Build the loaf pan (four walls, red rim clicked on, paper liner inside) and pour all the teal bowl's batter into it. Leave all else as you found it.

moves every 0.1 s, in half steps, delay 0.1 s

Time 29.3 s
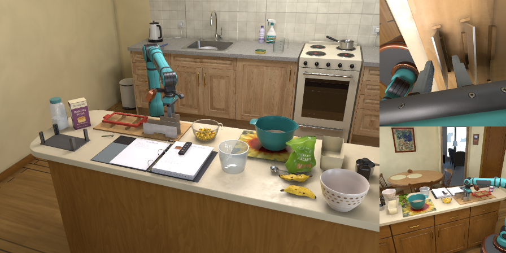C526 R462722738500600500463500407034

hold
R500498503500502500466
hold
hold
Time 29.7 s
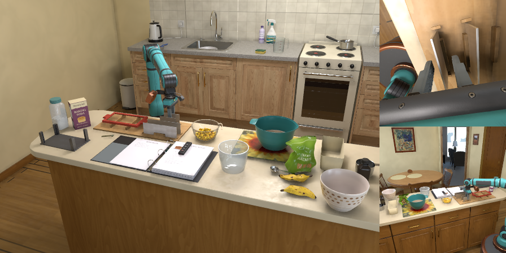C526 R462724738500600500462500407034

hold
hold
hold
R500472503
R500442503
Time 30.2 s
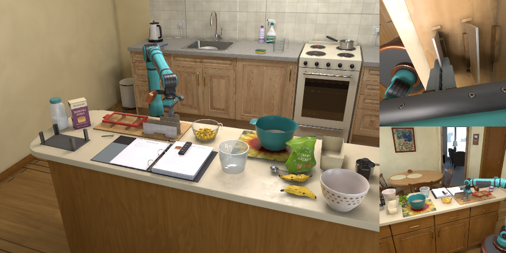C526 R462724738500600500462500408002

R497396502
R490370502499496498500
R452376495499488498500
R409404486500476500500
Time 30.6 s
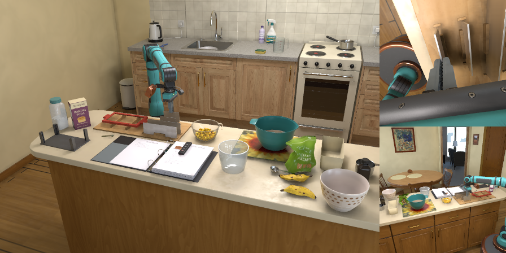C526 R461712738500600500462500407003

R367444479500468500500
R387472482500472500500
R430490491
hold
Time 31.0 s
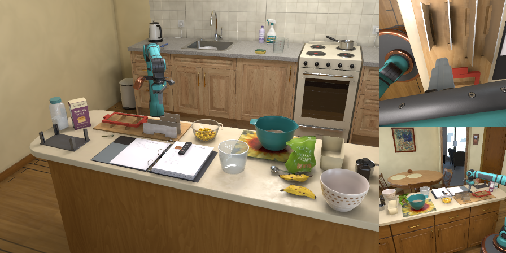C526 R445700735501600500476500403000

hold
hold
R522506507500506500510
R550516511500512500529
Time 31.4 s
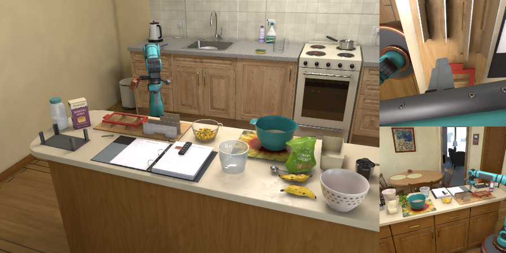C526 R442699734501600500479500402000

R589532518500522500500
R609542523498526501505
R600550520500524500500
R572550515500518500500
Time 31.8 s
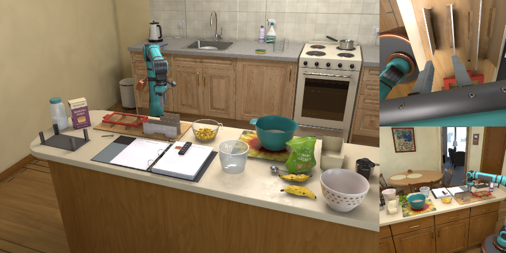C526 R450702736500600500471500404034

R539536510
hold
R503504505
hold
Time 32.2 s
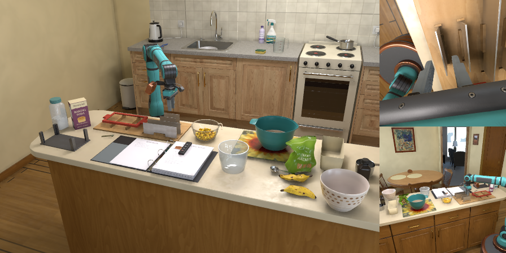C526 R462710738500600500462500408034

hold
R498514501
R498532501
R496552501
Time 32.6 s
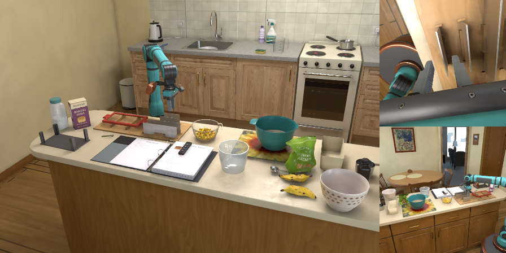C526 R462711738500600500462500408034

R497562502
R497560502
R500550503
R500532503
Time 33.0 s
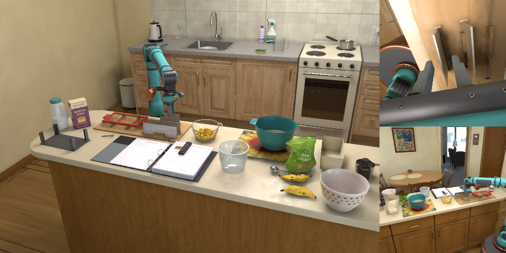C526 R462720738500600500462500408034

hold
hold
R500498503500500500466
hold
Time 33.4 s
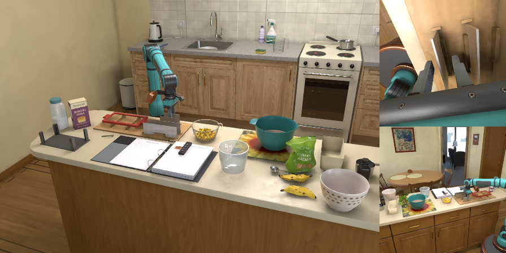C526 R462725738500600500462500408034

hold
hold
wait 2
R500470503
R500440503
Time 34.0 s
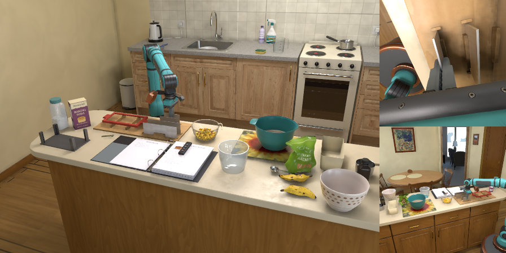C526 R462725738500600500462500408002

R498394501
R488370501500498500500
R452376495499488498500
R408404487500478500500
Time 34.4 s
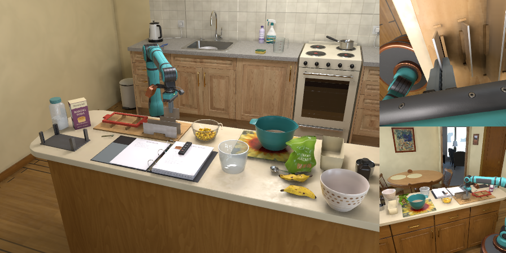C526 R462712737500600500462500407002

R366444480500468500500
R343472476498462501500
R334492473498458501500
R330498473498458501500
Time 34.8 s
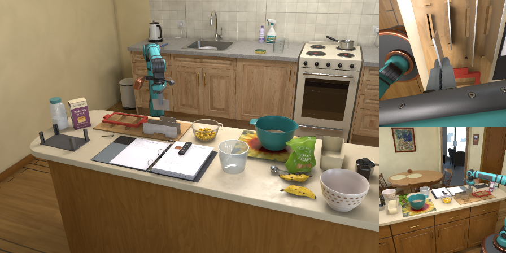C526 R444700734501600500476501403002

R328500472500458503500
R328500472500458503500
R330500473500458503500
R330500473498458501500
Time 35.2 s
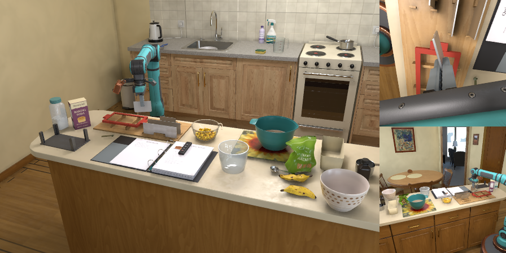C526 R417700729501600500500500400002

R330500473498458501500
R327500473498458501500
R328500472500458503500
R328500472500458503500
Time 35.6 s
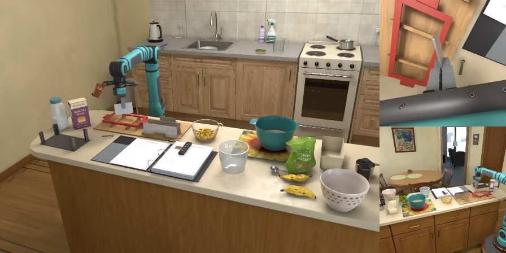C526 R390700724501600500524500403002

R328500472500458503500
R328500472500458503500
R328500472498458501500
R330500473498458501500
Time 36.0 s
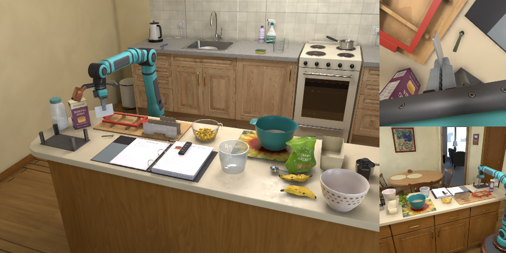C526 R363700719501600500546500411002

R330500473498458501500
R330500473500458503500
R330500471500458503500
R330500471500458503500
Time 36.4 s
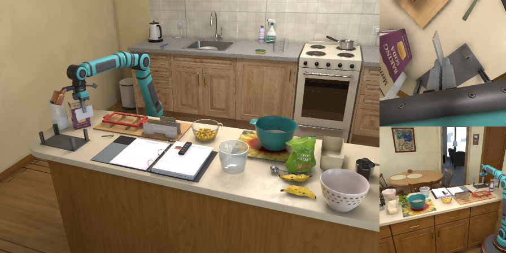C526 R335700715501600500566499424002

R331500472500458500500
R334500473500458500500
R337504473500458500500
R347510474500462503500
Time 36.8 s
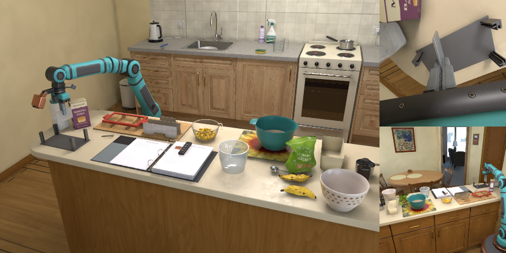C526 R311700710501600500580499440002

R384526481500470503500
R429540489
R470534496500492500500
hold
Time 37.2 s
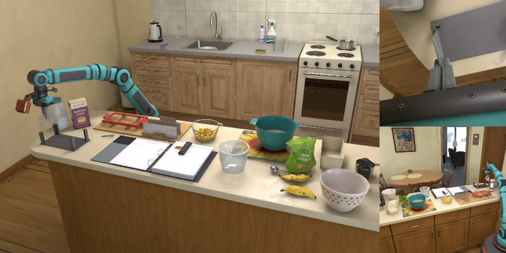C526 R286704706500600500591500458002

hold
R503498500
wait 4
R507496500
hold
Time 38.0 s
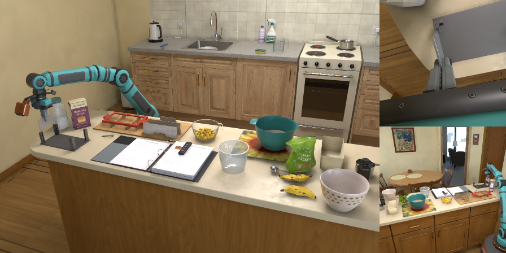C526 R285707706501600500591499459002

hold
R504496499
hold
hold
hold
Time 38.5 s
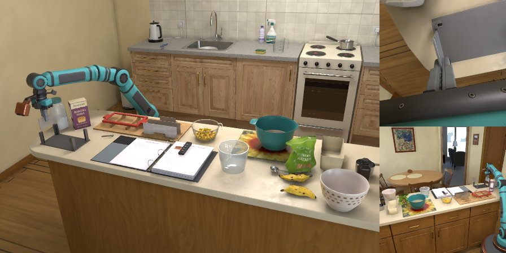C526 R285707705501600500591499459002

hold
R501500502
R501506502
R501510502
R502512503
R502512503
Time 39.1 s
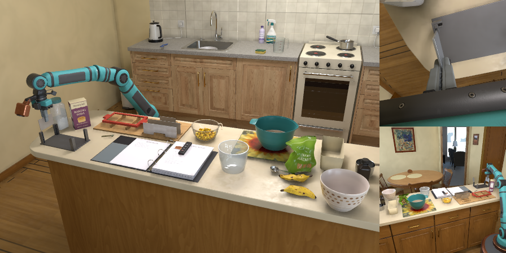C526 R285708705501600500591499459002

R502512503
R503508500
R503504500
hold
